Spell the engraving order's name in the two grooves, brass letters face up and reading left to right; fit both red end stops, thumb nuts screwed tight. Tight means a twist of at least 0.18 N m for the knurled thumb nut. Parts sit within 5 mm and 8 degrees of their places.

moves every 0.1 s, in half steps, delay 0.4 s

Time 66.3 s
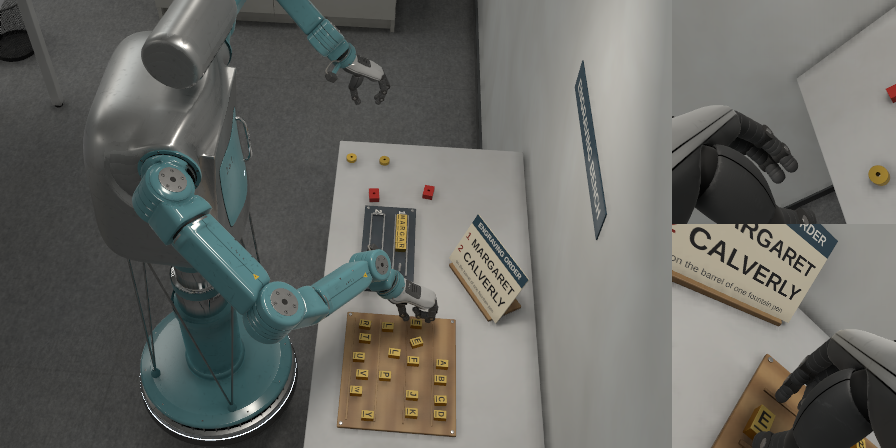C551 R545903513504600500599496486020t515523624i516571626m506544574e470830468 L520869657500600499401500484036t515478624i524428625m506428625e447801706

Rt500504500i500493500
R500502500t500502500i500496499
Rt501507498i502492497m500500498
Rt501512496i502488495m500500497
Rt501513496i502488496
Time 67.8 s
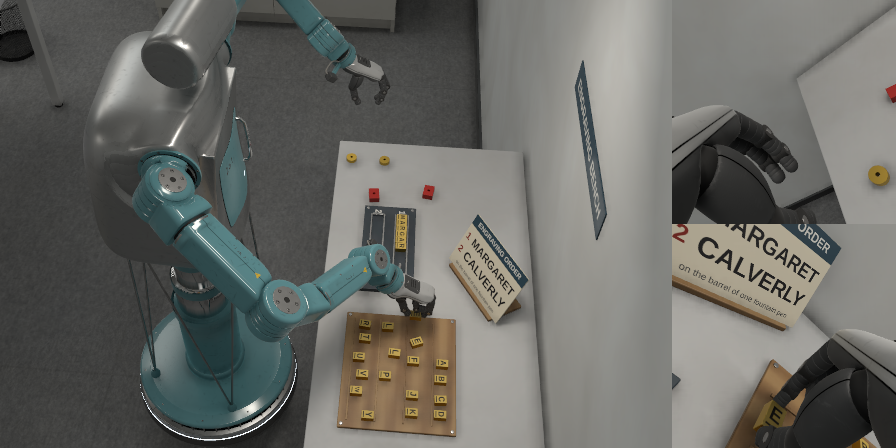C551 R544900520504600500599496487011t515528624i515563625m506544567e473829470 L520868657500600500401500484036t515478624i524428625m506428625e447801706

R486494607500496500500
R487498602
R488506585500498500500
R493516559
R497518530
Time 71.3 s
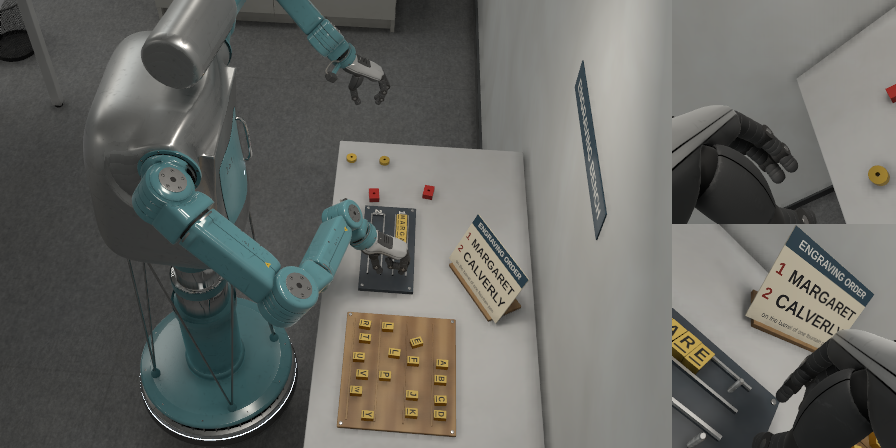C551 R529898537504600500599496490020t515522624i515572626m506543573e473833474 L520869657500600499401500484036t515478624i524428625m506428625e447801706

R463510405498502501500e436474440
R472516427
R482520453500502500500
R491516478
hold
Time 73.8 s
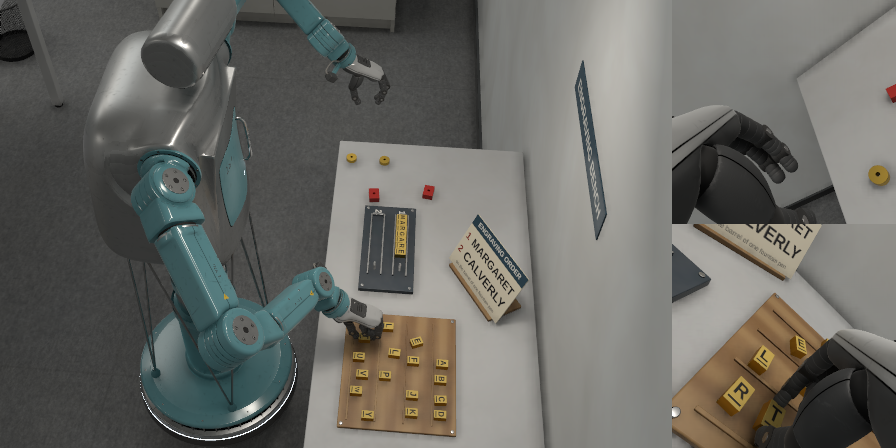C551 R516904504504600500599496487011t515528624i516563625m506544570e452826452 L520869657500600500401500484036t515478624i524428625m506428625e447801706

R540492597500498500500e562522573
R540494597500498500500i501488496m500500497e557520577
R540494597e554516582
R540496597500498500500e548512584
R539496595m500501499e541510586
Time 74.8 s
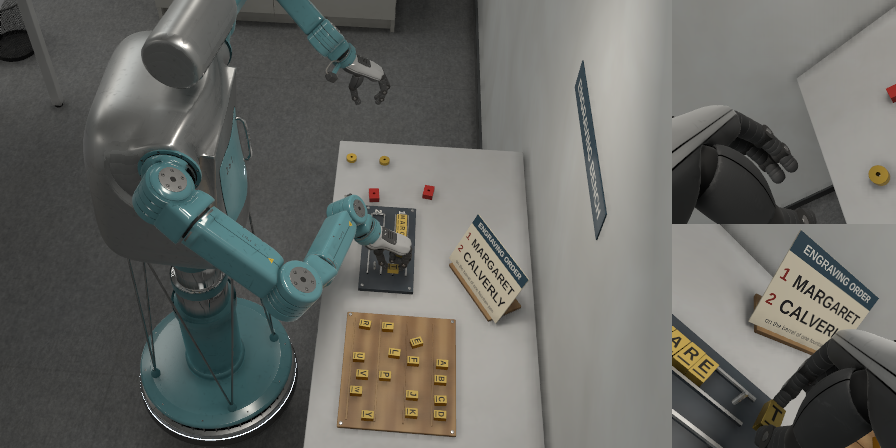C551 R535897551503600500599497490011t515528624i515564625m506544563e481834489 L520868657500600500401500484036t515478624i524428625m506428625e447801706

hold
hold
hold
R500510500
R501518502
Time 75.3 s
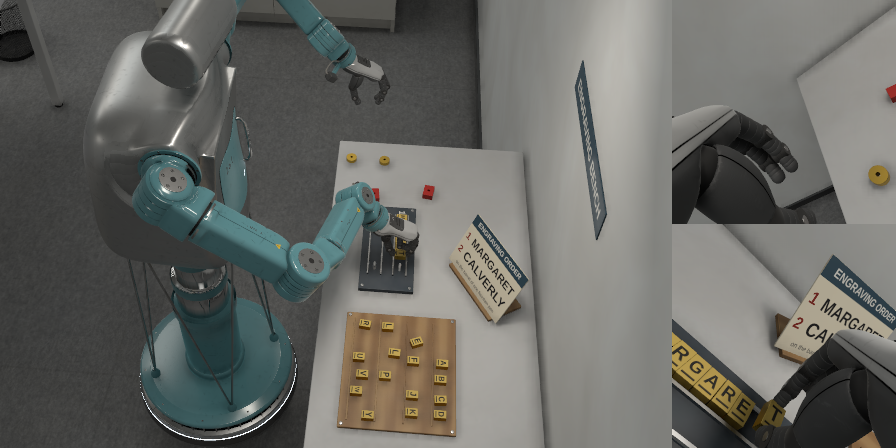C551 R538900558503600499600496491011t515528624i515564625m506545563e482835495 L520869657500600500401500484036t515478624i524428625m506428625e447801706

R500520506
R502516506
R500514506
R499512504
hold
R500502500
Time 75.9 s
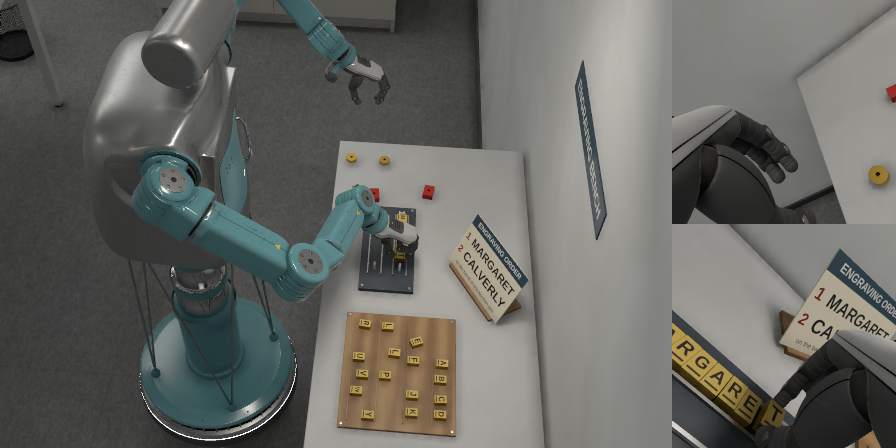C551 R538903559503600500600497491011t515528624i515564625m506545563e481837497 L520869657500600500401500484036t515478624i524428625m506428625e447801706

hold
hold
Rt501506499i501494499
R500498500t499500500i500499500
Rt500499500i500501500
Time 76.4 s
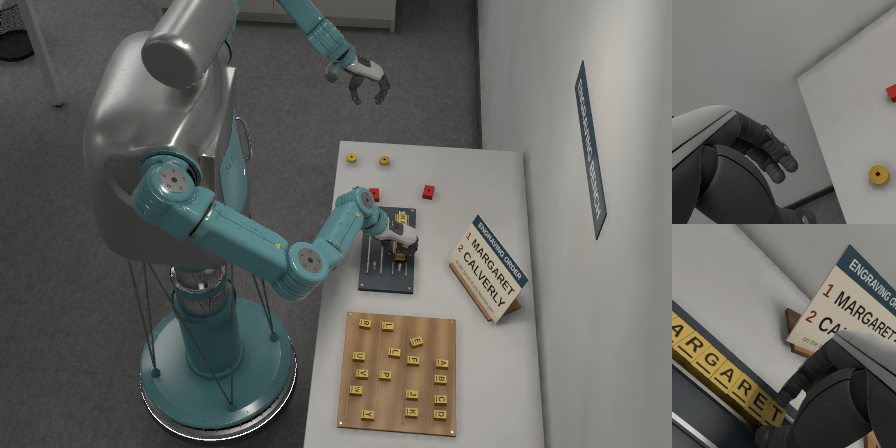C551 R538905559504600500600496491011t515528624i515564625m506545563e481838498 L520869657500600500401500484036t515478624i524428625m506428625e447801706

R500496500t500498500i500501500
R501476496t500498500i500502500
R502456487t500498500i500502500
R509460453t500497500i500505500m500500502e503472453
R515476418m500500506e492472431
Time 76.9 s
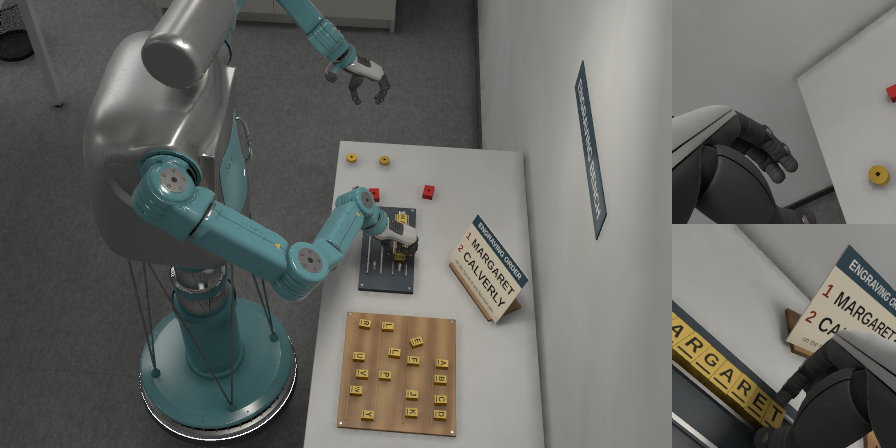C551 R538905559503600500600496491014t515526624i515566626m506545563e481838498 L520869657500600499401500484036t515478624i524428625m506428625e447801706

R518492399m500500507e481476422
R518498394500498500500m500500506e475480424
R518502394m500500502e470480430
R519504396500498500500m500500502e470480436
R519504396500498500500m500500502e470480442
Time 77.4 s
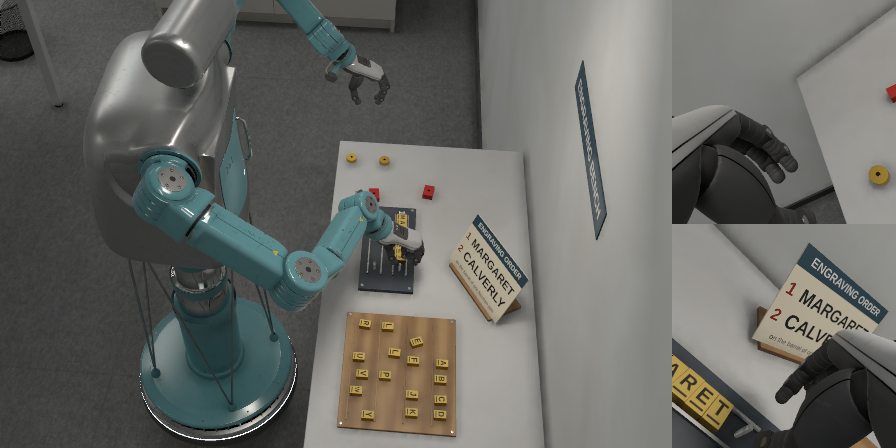C551 R541897544504600500600496491020t515523624i515571626m506544568e479832484 L520868657500600499401500484036t515478624i524428625m506428625e447801706

R518504394501498502500e469480447
R518502394500498500500m500500502e469478453
R518504394500498500500
R518504394500498500500
R518504394500498500500m500500501
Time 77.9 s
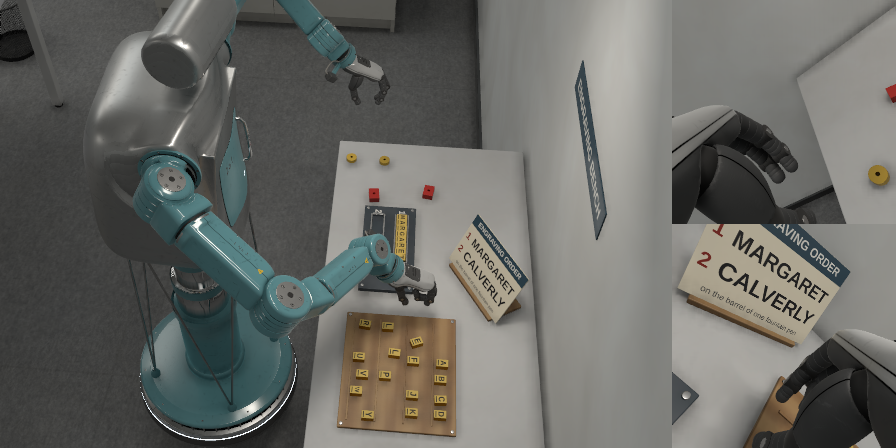C551 R545898519504600500600496493020t515523624i515571626m507544572e473828470 L520869657500600499401500484036t515478624i524428625m506428625e447801706

R519504396500496500500
R519504396e491480484
R519504398500498500500e497480490
R517506403e503488497
R514512427
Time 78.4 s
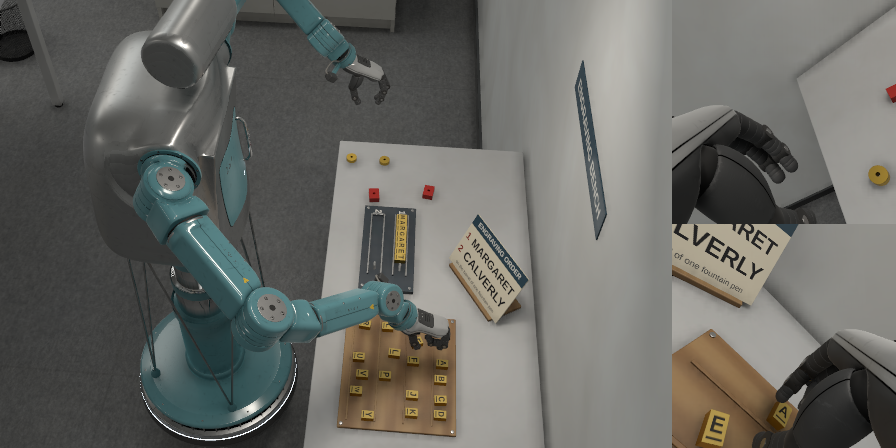C551 R550899490503600500600497495020t515523624i515571626m507544574e466823460 L520869657500600499401500484036t515478624i524428625m506428625e447801706

R509518453
R504514478
hold
hold
hold
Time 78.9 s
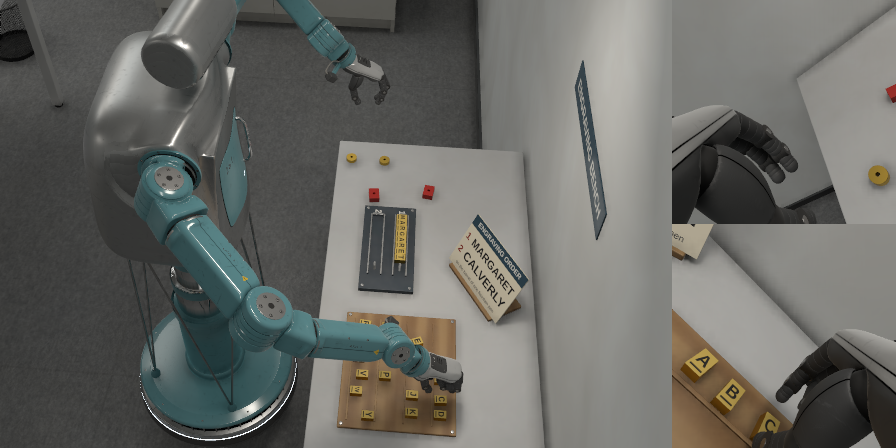C551 R555902466503600500600497497020t515523624i515571626m507544574e466820458 L520869657500600500401500484036t515478624i524428625m506428625e447801706

hold
hold
R499502502
hold
hold
hold
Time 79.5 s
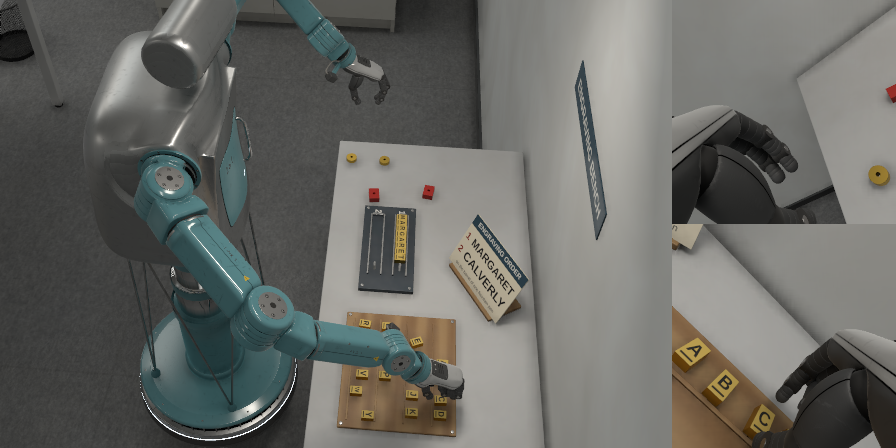C551 R555902465503600500600497497020t515523624i515571626m507544574e466820459 L520869657500600499401500484036t515478624i524428625m506428625e447801706

R500510500
R500518500500498500500t500503500i500496500
R501518502t500505500i500494500
R500512500t500505500i500494500
R500508500t500504500i500494500
Rt500504500
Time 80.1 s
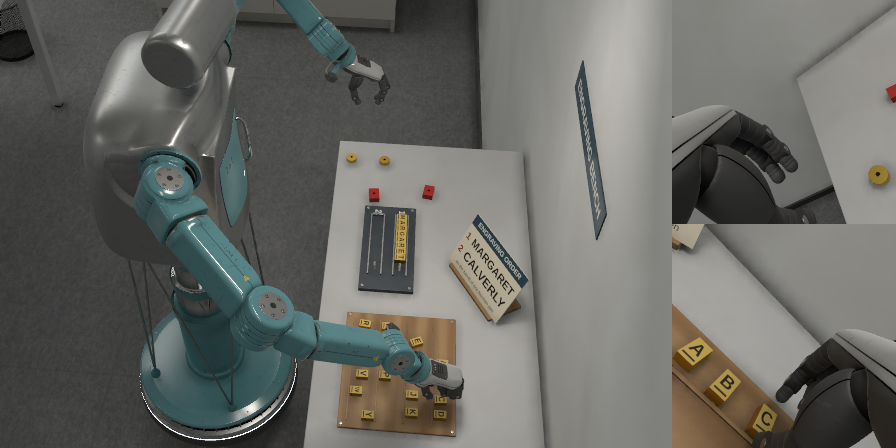C551 R555904465503600500600497497020t515523624i515571626m507544574e466822460 L520869657500600499401500484036t515478624i524428625m506428625e447801706

Rt500504499i500495498
Rt501509498i502490497m500500497
Rt501513496i502487495
Ri502487496m500500497
Rt501513496i502487496m500500497
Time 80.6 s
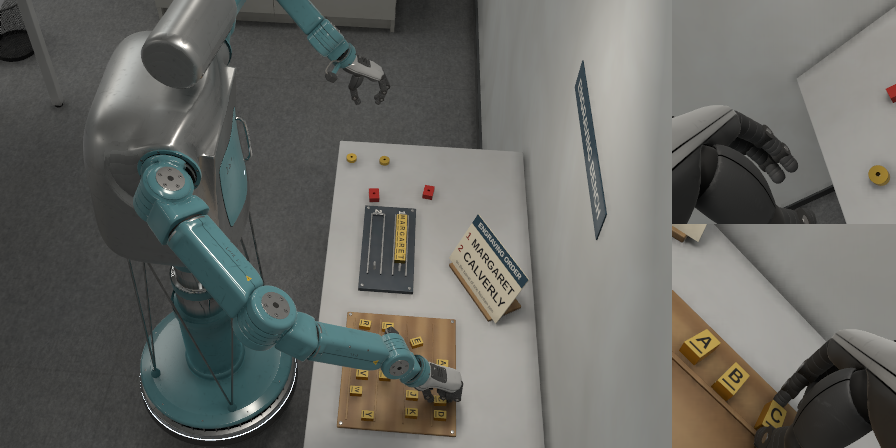C551 R555906465503600500600497498013t515527625i515565626m507544574e467823460 L520869657500600499401500484036t515478624i524428625m506428625e447801706

Rm500500497
Rm500500497
R501500498
Rm500500497
hold
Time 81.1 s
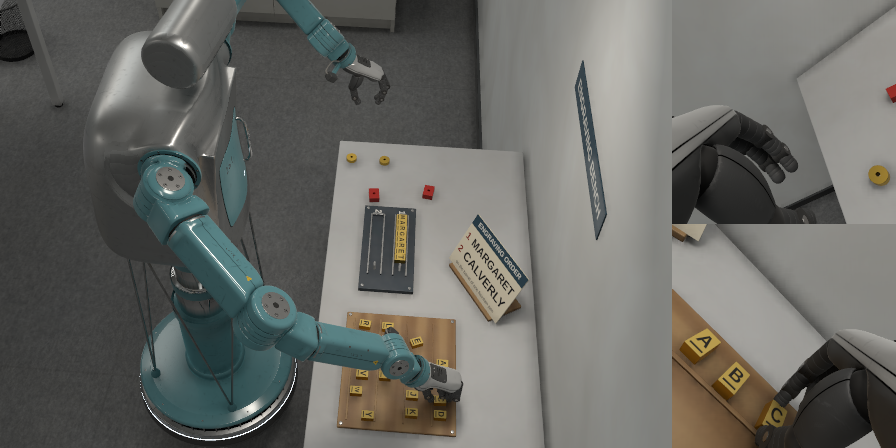C551 R555906465503600500600497498011t515528624i515564625m507544570e467823460 L520869657500600499401500484036t515478624i524428625m506428625e447801706

hold
R498478507m500500497
R496460520
R487460554
R480474587
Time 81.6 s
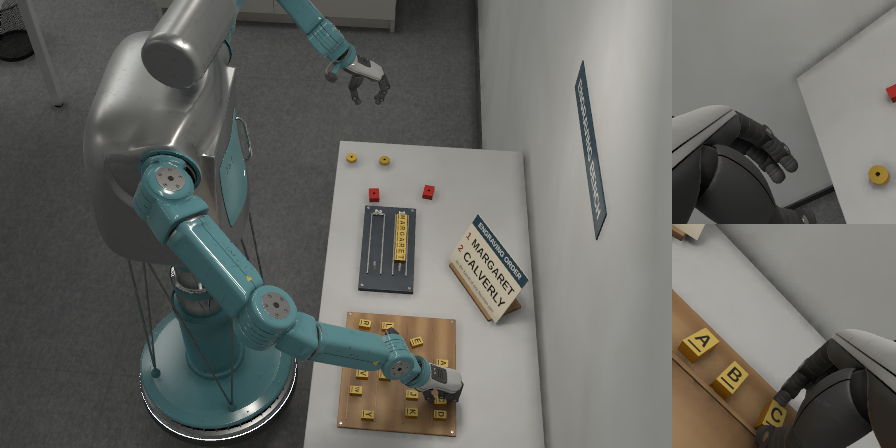C551 R555906465503600500600497498011t515528624i516564625m507544566e467823461 L520869657500600499401500484036t515478624i524428625m506428625e447801706

R477484603
R475492610500502500500e504510507
R475496612e513512517
R475496612500502500500e518516524
R475496610e521520529
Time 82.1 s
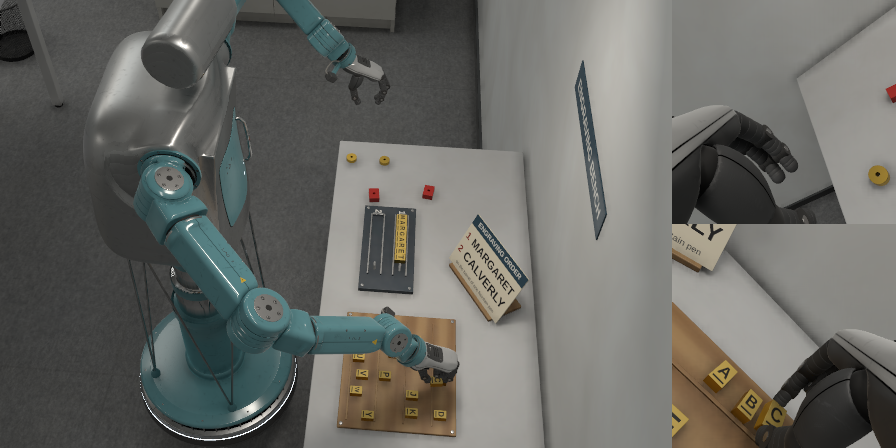C551 R552899479503600500600497498011t515528624i516564625m507544563e464820457 L520869657500600499401500484036t515478624i524428625m506428625e447801706

R475498612502502499500e526522536
R475496612502502499500
R475496612500502500500
R475496610
R475496610500502500500e534520563
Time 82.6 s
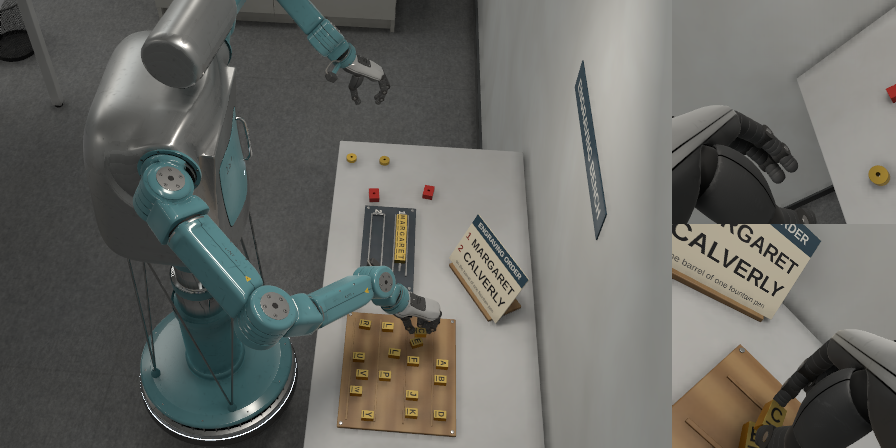C551 R545898505503600499600496496011t515528624i516564625m507544563e467824462 L520869657500600500401500484036t515478624i524428625m506428625e447801706

R473498611e533520569
R475498612500502500500e532520578
R475500610e527522584
R475502610500502500500e523520589
R475506610e516520595
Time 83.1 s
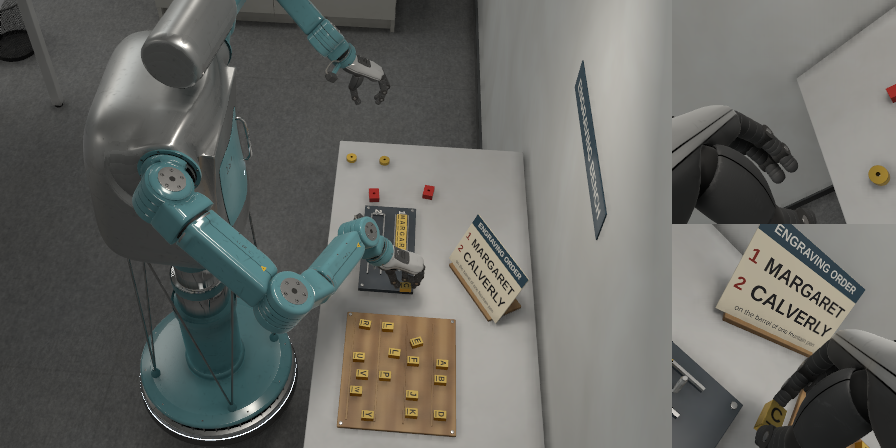C551 R539897535504600500600496494011t515528624i516564625m507544563e476830476 L520869657500600500401500484036t515478624i524428625m506428625e447801706

R475506612500502500500e511518599
R475506610e503516601
R475508604500502500500e496512597
R481508583
R486510558
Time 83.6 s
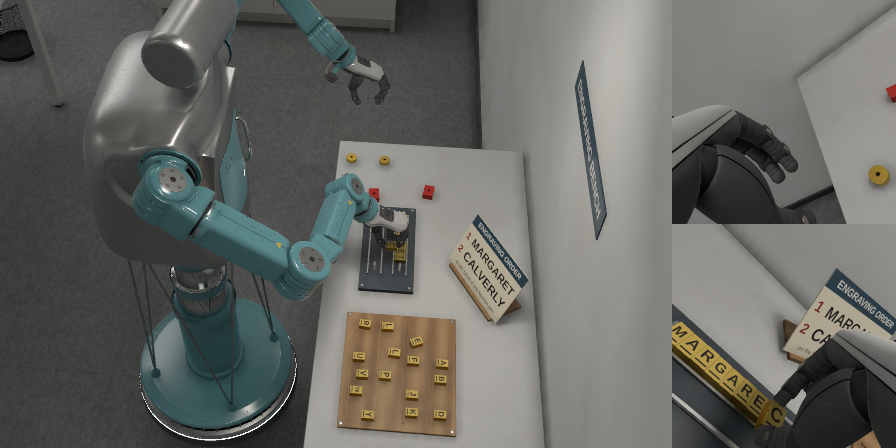C551 R531897568504600500600496492011t515528624i516564625m507544563e483837504 L520868657500600500401500484036t515478624i524428625m506428625e447801706

R494506529e490512528
hold
hold
R500498500
R500500500
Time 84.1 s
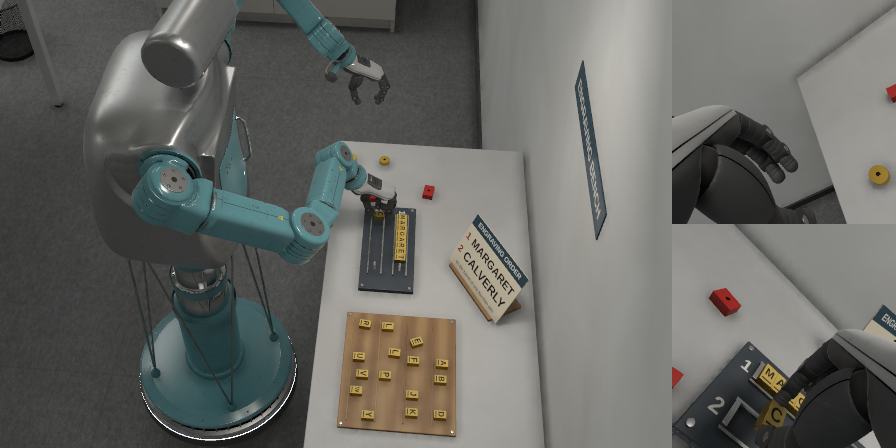C551 R526900590504600499600496491011t515528624i516564625m507544563e481839523 L520869657500600500401500484036t515478624i524428625m506428625e447801706

R499508502
R499518504500502500500
R500520508
R500518508
R500516506
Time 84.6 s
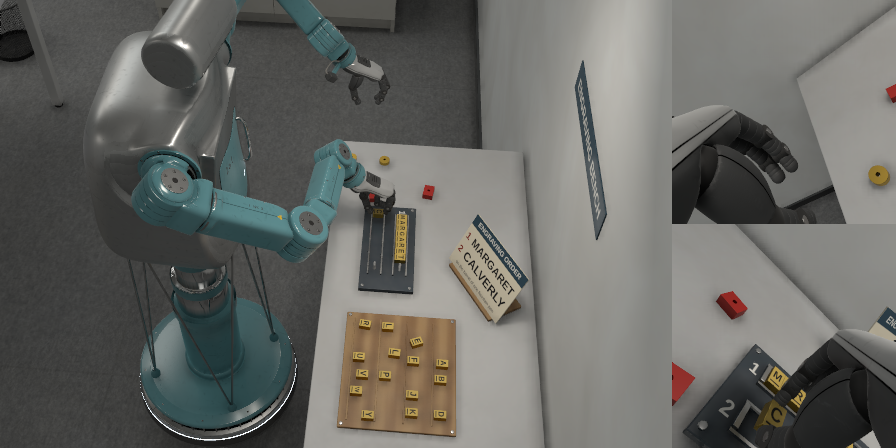C551 R526900591504600500600496491011t515528624i516564625m507544563e480840523 L520869657500600499401500484036t515478624i524428625m506428625e447801706

R501512502
R501506502
hold
hold
Rt501510498i501490498m500501500
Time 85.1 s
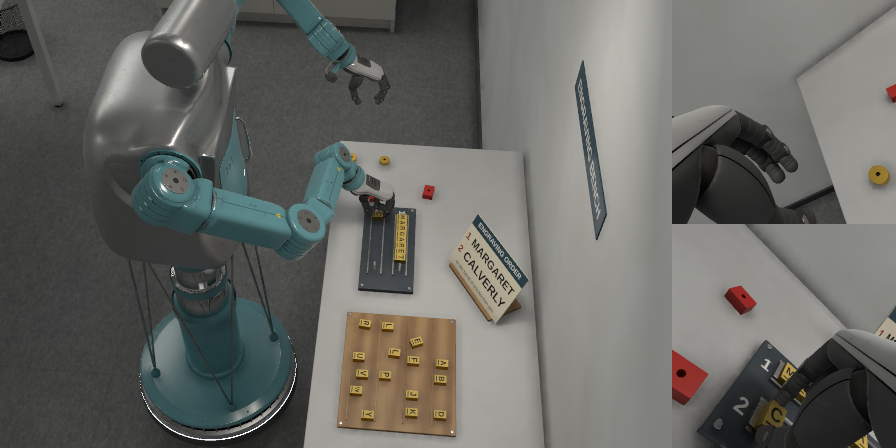C551 R526905592503600499599496490011t515528624i516564625m507544563e479842526 L520869657500600500401500484036t515478624i524428625m506428625e447801706

R500498500t500503499i500497499m500501500
Rt500499500i501500500m500499500
R499496498t500499500i500501500m500499500
R503480489t500498500i500501500
R509466474t500498500i500502500
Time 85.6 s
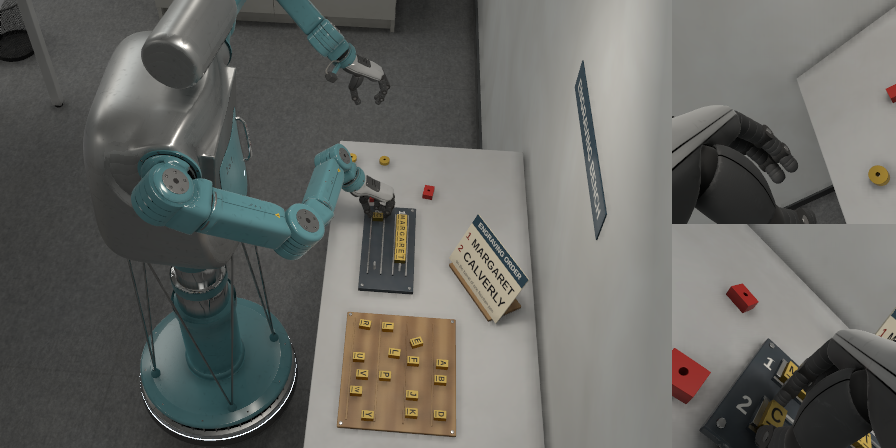C551 R526905592504600499599496490011t515528624i515564625m507544563e478842526 L520869657500600500401500484036t515478624i524428625m506428625e447801706

R518468442t500496500i500504500m500500502
R525478415i500504500m500500506e514486416
R530488399i500503500m500499507e510484407
R532492397i500502500m499499507e504484409
R530494399m499500505e496484411
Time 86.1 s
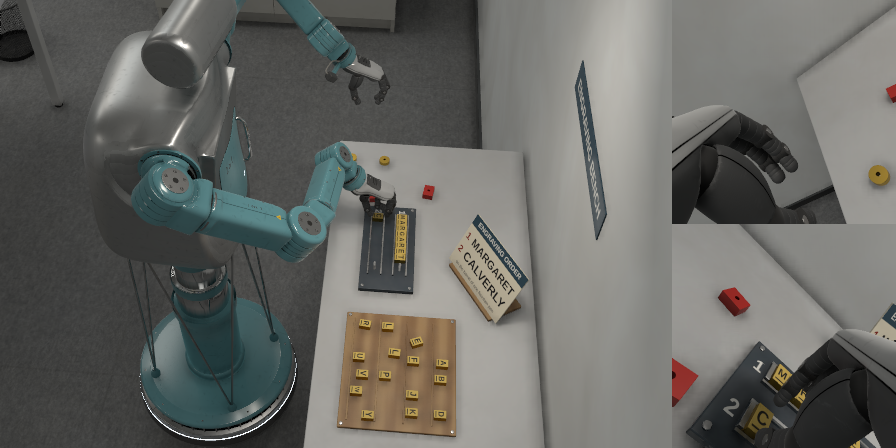C551 R527900589504600500599496490015t515525624i515567625m507544563e481840519 L520869657500600499401500484036t515478624i524428625m506428625e447801706

R530494399m500500502e492484417
R531498397m500501502e486482421
R532500397e484482425
R532502397e481482430
R530504397m500500501e478482435
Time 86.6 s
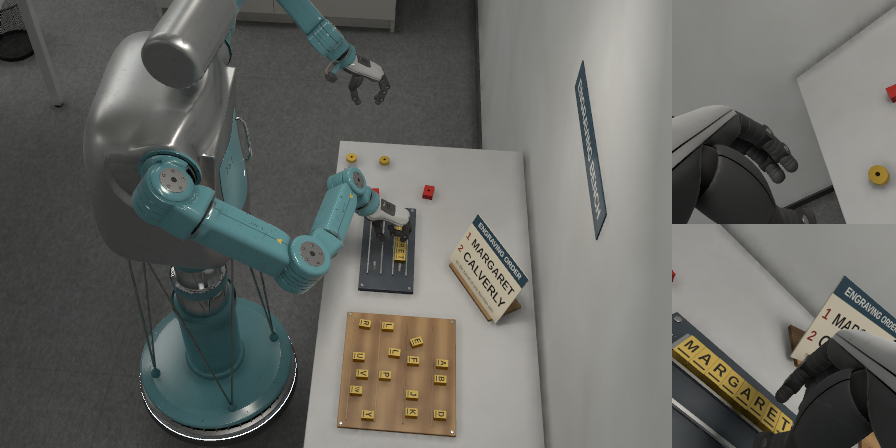C551 R534897565504600500599496490019t515523624i515571626m506543572e482837499 L520869657500600499401500484036t515478624i524428625m506428625e447801706

R531504397e476480442
R532504398e476480449
R532504398500502500500e478482454
R530504397e479482458
R530504397e481482464
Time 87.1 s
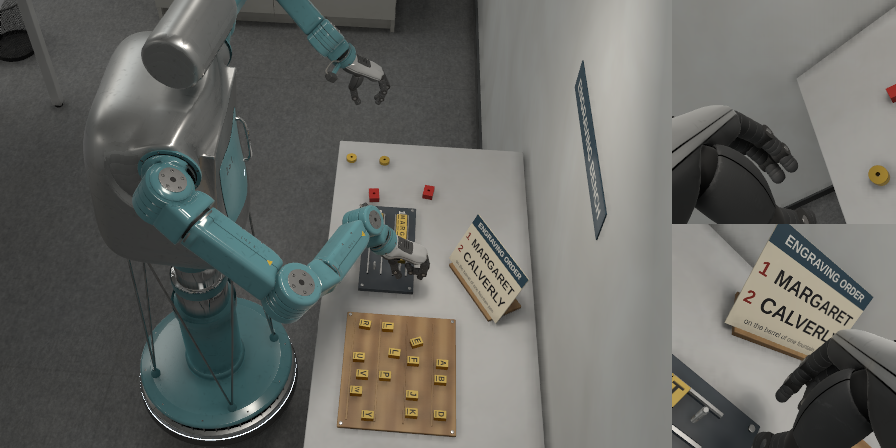C551 R543897537504600500599496490020t515523624i515571626m506544574e477832479 L520869657500600499401500484036t515478624i524428625m506428625e447801706

R530506397e483484472
R531506401e487486479
R529508408e493488485
R522514429
R513518454
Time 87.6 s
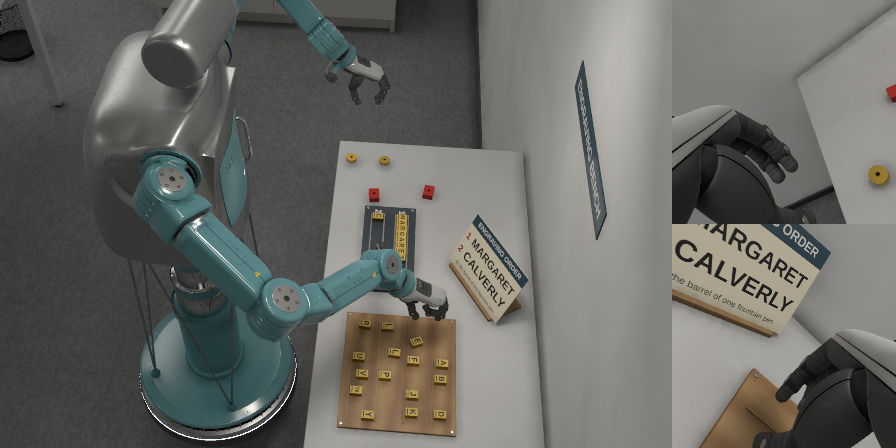C551 R552899506503600500599497489020t515523624i515571626m506543574e470826466 L520868657500600499401500484036t515478624i524428625m506428625e447801706

R506514479
hold
hold
hold
hold
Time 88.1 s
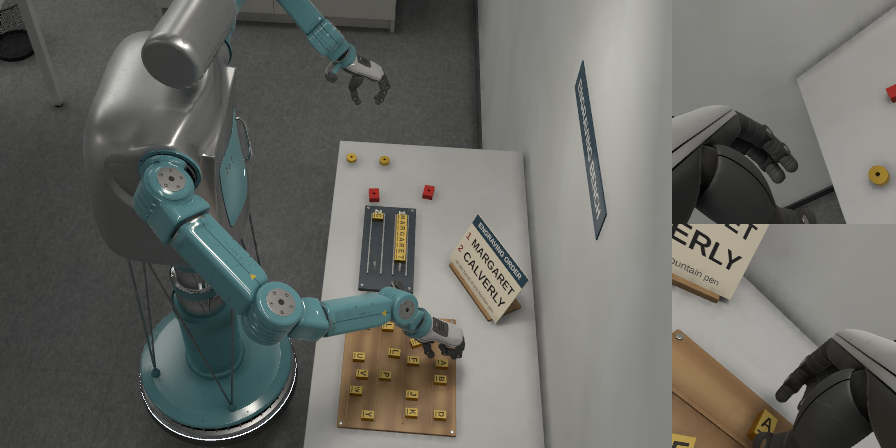C551 R558902487504600500599496489020t515523624i515571626m506543574e470825465 L520869657500600500401500484036t515478624i524428625m506428625e447801706

R498510501
R498520501t501502500i500497500
R500520500t501504500i500495500
R502514499t500504500i499495500
R500510500t500504501i500494500
Ri500494500
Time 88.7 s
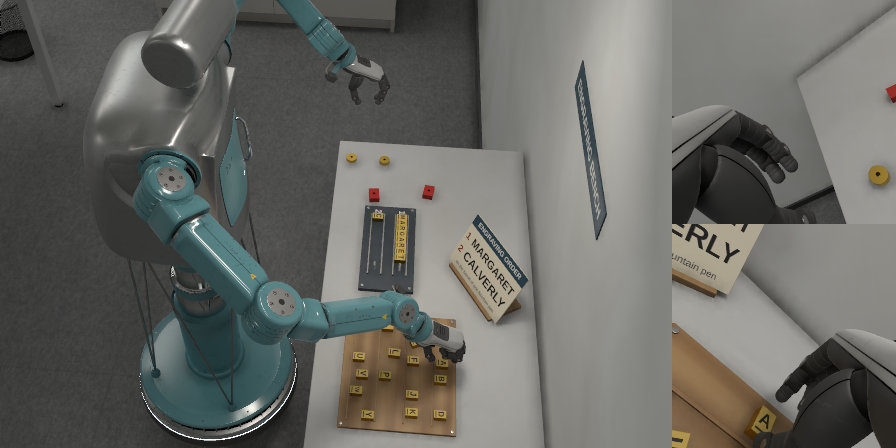C551 R557903487504600500599496489020t515523624i515571626m506543574e470826465 L520869657500600499401500484036t515478624i524428625m506428625e447801706

Rt500504500i500499500
Rt500505498i500495498
Rt501509497i502490497m500500497
Rt501513496i502486496
R500496500m500500497
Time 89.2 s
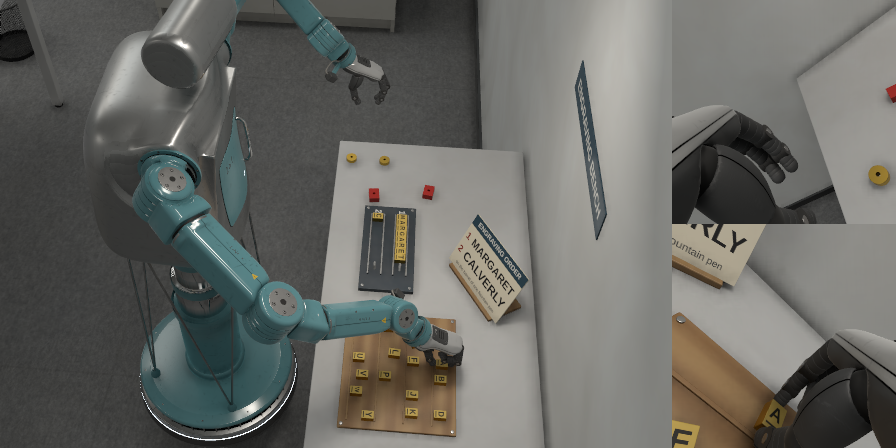C551 R557906487504600500599496489013t515527625i515565626m506543574e470828466 L520869657500600499401500484036t515478624i524428625m506428625e447801706

R498480507t501514496m500500497
R495462518m500500497
R484462551t501513497m500500497
R473470583
R467484604m500500497e510506514
R466492608e516510525
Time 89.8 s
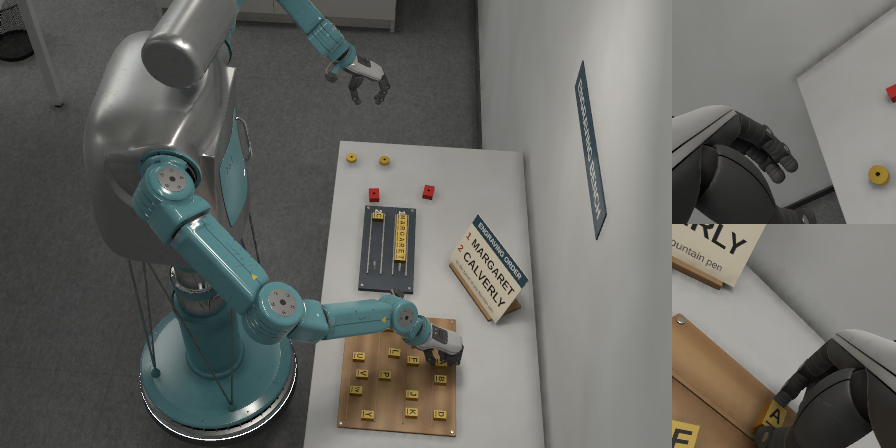C551 R557905488504600499599496489011t515528624i515563625m506544571e470827466 L520869657500600500401500484036t515478624i524428625m506428625e447801706

R466494608e518516532
R464494609m500500497e520518538
R464496609e524520545
R466496608e524520551
R466496608501498502500m500501499e524520558
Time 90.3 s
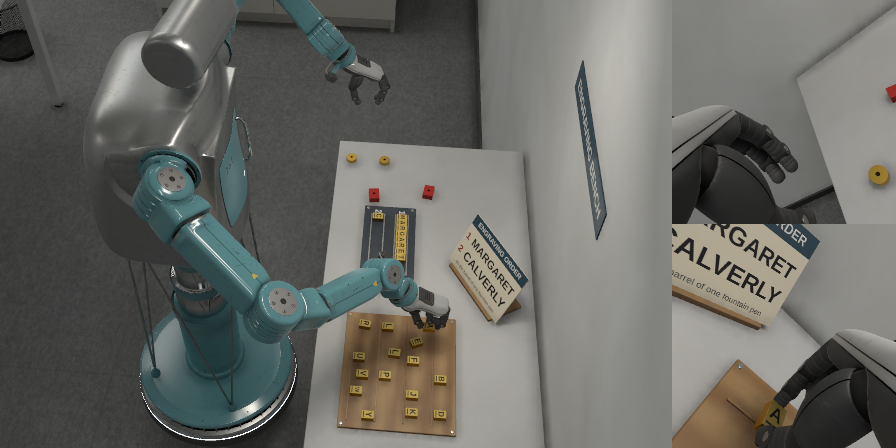C551 R549898512504600499599496489011t515528624i515564625m507544566e472828469 L520868657500600500401500484036t515478624i524428625m506428625e447801706

R464496609e523520564
R464498609e521520571
R466500608e519520576
R466504608500498500500e516520581
R466506608e511520586
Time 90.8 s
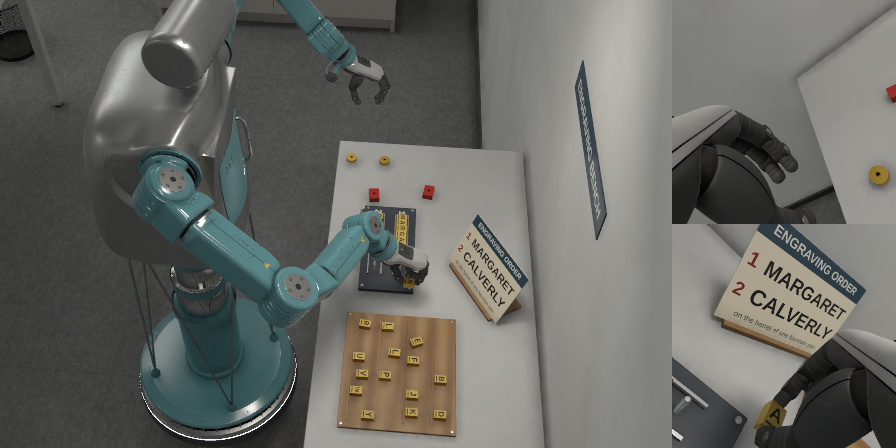C551 R540897541503600500599497490011t515528624i515564625m507544563e478834483 L520868657500600500401500484036t515478624i524428625m506428625e447801706

R465508607e504516589
R465508600e499514588
R472508581e495510573
R482510558e493508554
R490506530
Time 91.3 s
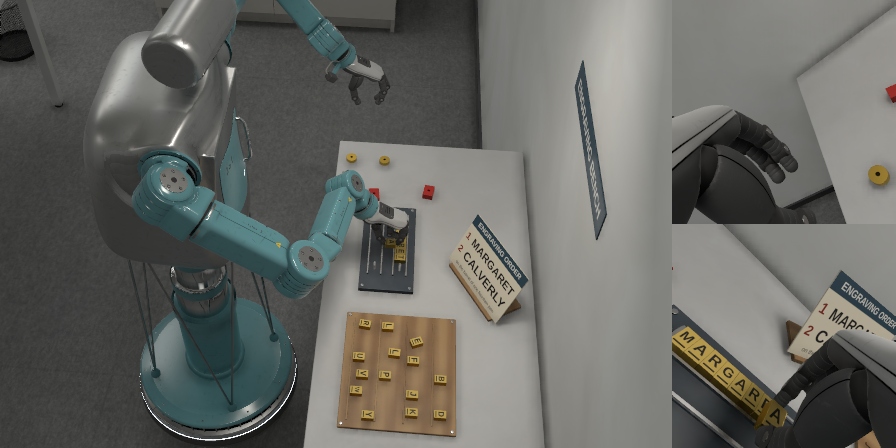C551 R530898571503600500600497491011t515528624i515564625m507545563e482839506 L520869657500600500401500484036t515478624i524428625m506428625e447801706

hold
hold
hold
hold
R504510501
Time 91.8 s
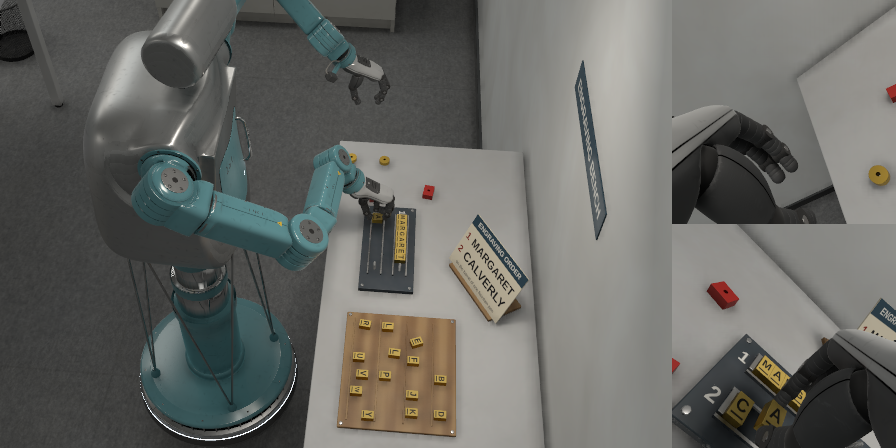C551 R525900587503600500600497491011t515528624i515564625m507545563e481841518 L520869657500600500401500484036t515478624i524428625m506428625e447801706

R505520503
R503524503
R502520506
R500514506
R499510504
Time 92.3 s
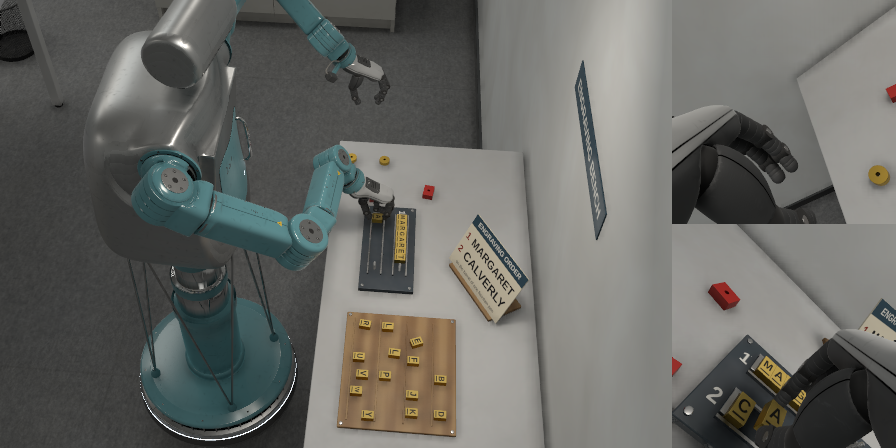C551 R526901587503600500600497491011t515528624i515564625m507545563e480841519 L520869657500600500401500484036t515478624i524428625m506428625e447801706

R501506502501498498500
hold
R500500500500500500500
hold
Rt501510498i502491498
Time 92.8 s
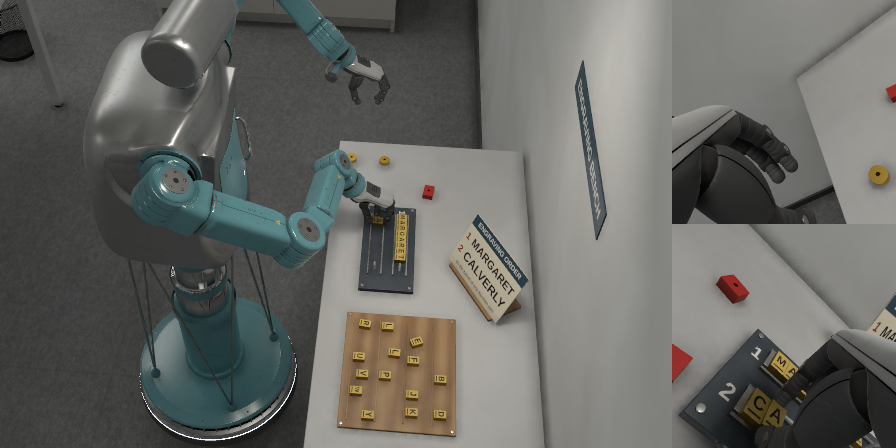C551 R526905588503600500600497491011t515528624i515564625m507545563e479843521 L520869657500600500401500484036t515478624i524428625m506428625e447801706

Rt500503499i500497499
Rt500499500i500501500
R500500500t500499500i500501500
R499496498t500498500i500502500
R501480489t500498500i500502500
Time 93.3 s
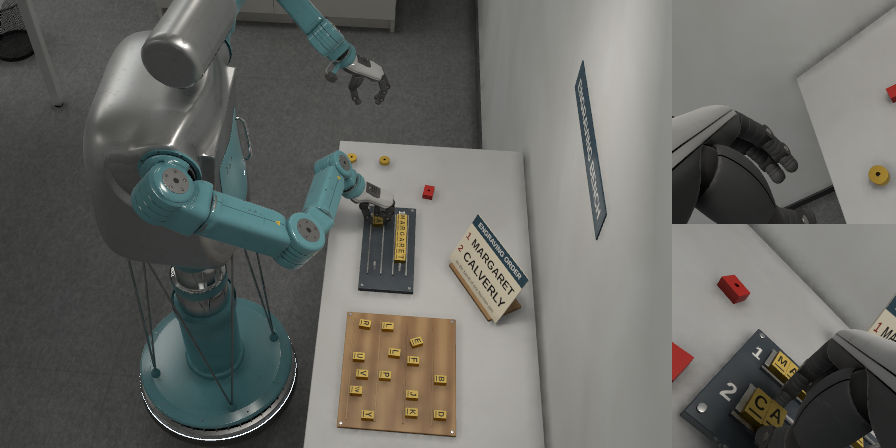C551 R526905588504600500600497491012t515528624i515564626m507545563e479843521 L520869657500600500401500484036t515478624i524428625m506428625e447801706

R503464474t500495500i500505500m500500502
R504466443t500497500m500499506e514484435
R505476411e508484410
R504486394500502500500m500500506e499488400
R506492394500504500500m500500506e490488403
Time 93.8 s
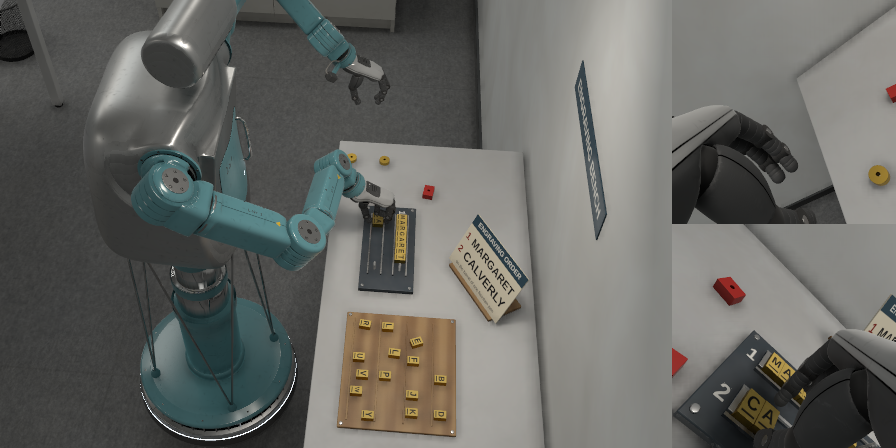C551 R526901585504600500600496491017t515524624i515568626m507545563e480842517 L520869657500600499401500484036t515478624i524428625m506428625e447801706

R506496394e482486407
R506496394499504502500e477484409
R505500392e472482414
R506504394500504500500e469480417
R508504393500504500500
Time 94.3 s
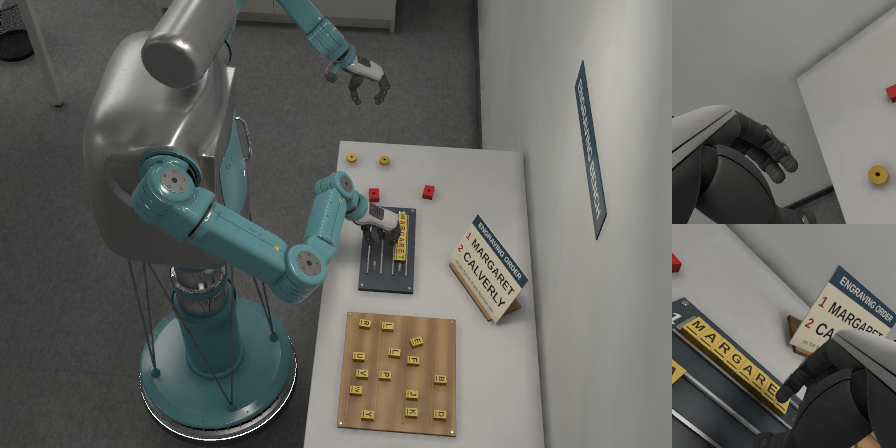C551 R527898562504600500599496490020t515522624i515571626m507544572e480839497 L520868657500600499401500484036t515478624i524428625m506428625e447801706

R506506394500504500500
R506506394500504500500
R506508394500504500500e458474437
R504508396500504500500e460470445
R504510403500504500500
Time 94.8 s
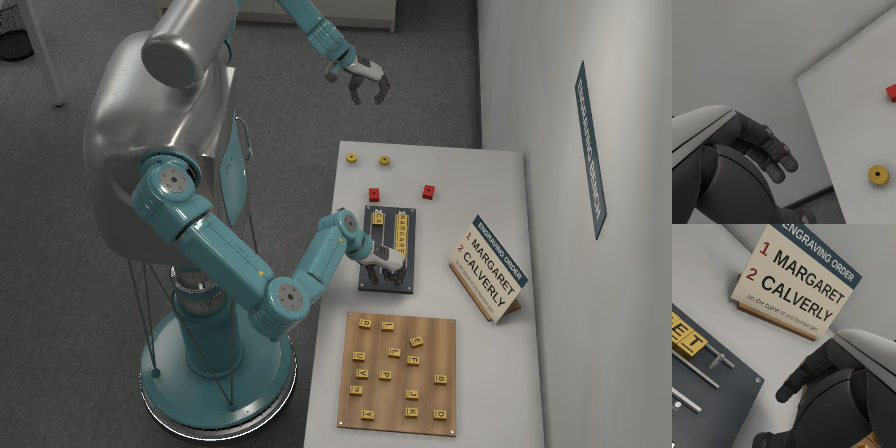C551 R529898530504600500599496486020t515522624i515571626m507544573e470833470 L520869657500600499401500484036t515478624i524428625m506428625e447801706

R505516425
R502520451
R501514477
hold
hold
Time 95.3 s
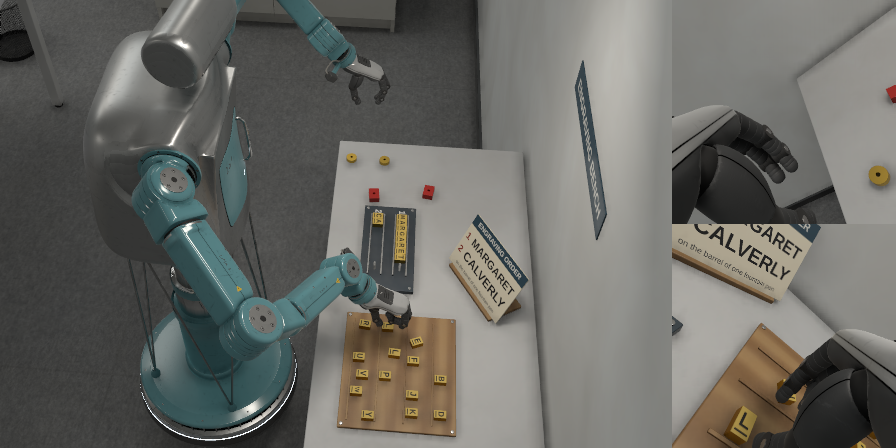C551 R530901504504600500599496483020t515522624i515571626m507544573e459827456 L520868657500600499401500484036t515478624i524428625m506428625e447801706

hold
R501478502
R499458498
R493454485498498501500
R486460473500494500500
R480462454500492500500
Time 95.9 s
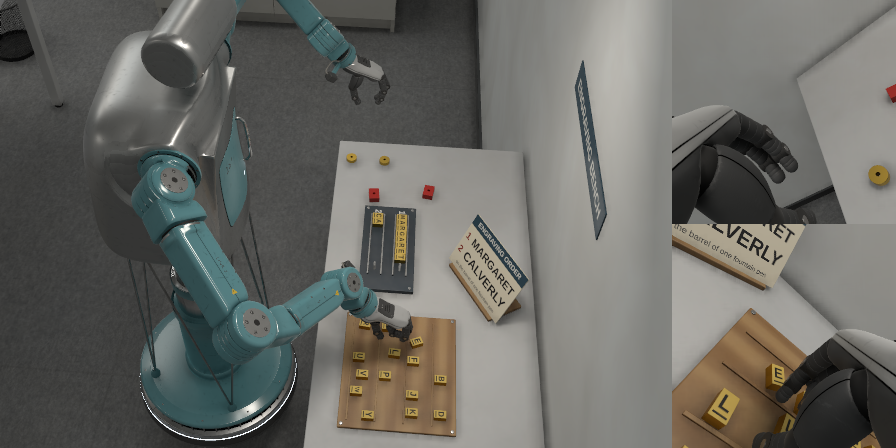C551 R530902501504600500599496483020t515522624i515571626m507544573e458826455 L520869657500600499401500484036t515478624i524428625m506428625e447801706

R474462443500490500500
R476468449
R482476462500496500500
R492488480
R498496492
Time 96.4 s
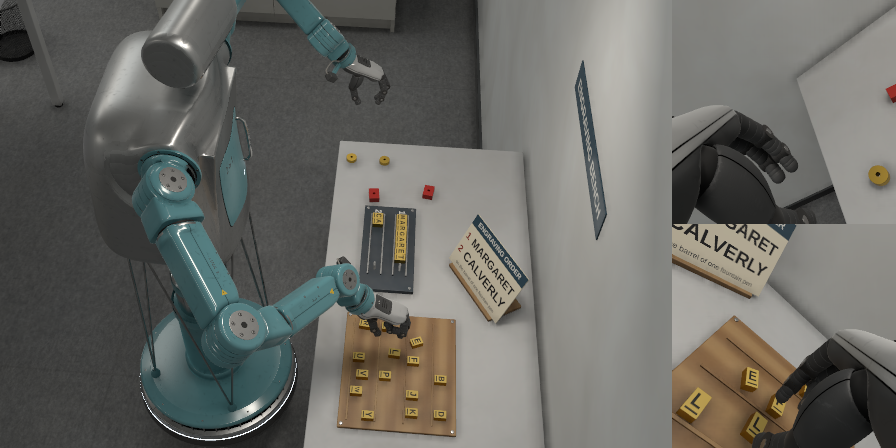C551 R528892496504600500599496487020t515522624i515571626m507544573e452820449 L520869657500600499401500484036t515478624i524428625m506428625e447801706

hold
hold
R514514512500502500500e522504510
R528530525500504500500
R536546531500508500500
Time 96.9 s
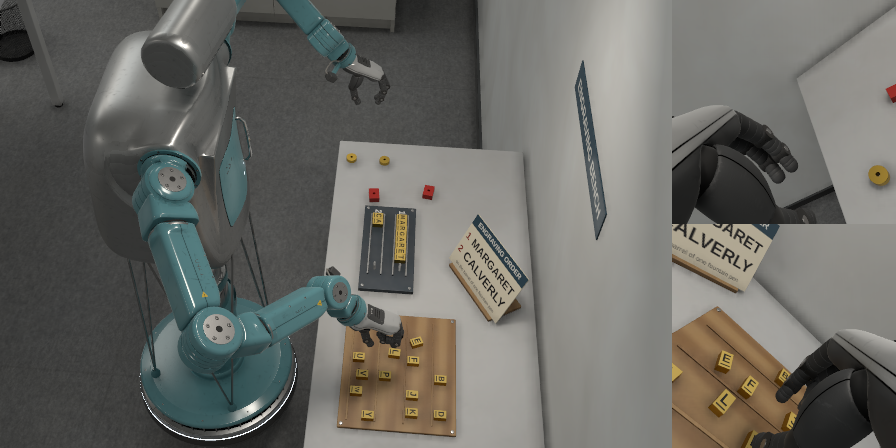C551 R524886487504600500599496490020t515522624i515571626m507544573e444815444 L520869657500600499401500484036t515478624i524428625m506428625e447801706

R535556531500508500500
R523552522500506500500
R511542509500504500500
R502524501
hold
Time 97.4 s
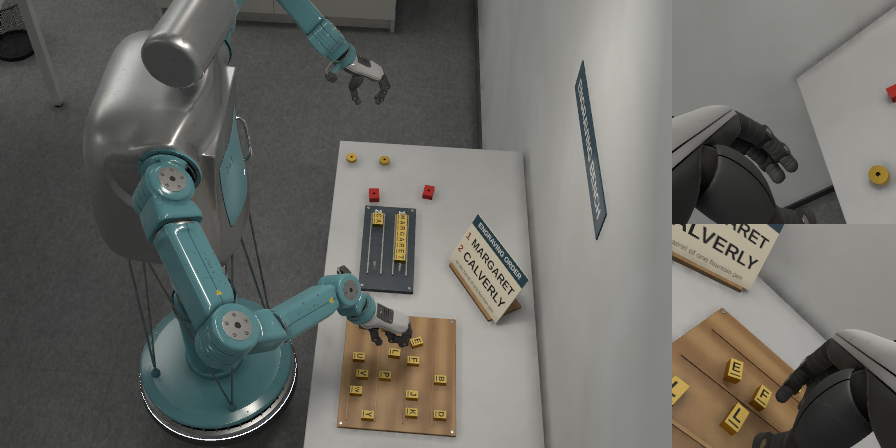C551 R530895493504600500599496486020t515522624i515571626m507544573e454821450 L520869657500600500401500484036t515478624i524428625m506428625e447801706

hold
R500500500
R500502500
R500512500498500501500
R500522500496500499500t500503500i500496500
R500524500t500505500i500494500
R498520501i500494500
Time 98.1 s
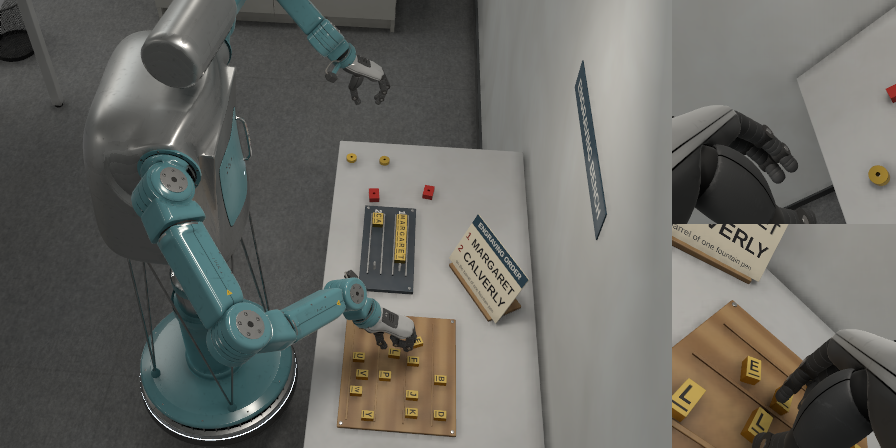C551 R532901494504600500599496484020t515522624i515571626m507544573e455825453 L520869657500600499401500484036t515478624i524428625m506428625e447801706

R500512500t500504500i500494500m499500501
Rt500504500i500494500
Rt500502500i500496499
Rt501507498i501492497m500500498
Rt501512497i502488496m500500497
